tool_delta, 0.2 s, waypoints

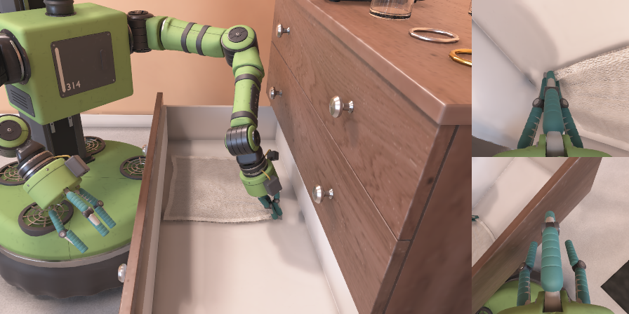R -221 507 535, 68 67 -31, -29 -16 -95, 62. L 136 638 774, 42 91 2, -90 42 -5, 4. Camera 961, 3 53 85, 100 -6 0

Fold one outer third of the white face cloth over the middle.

R500500500 L499501501500500500496
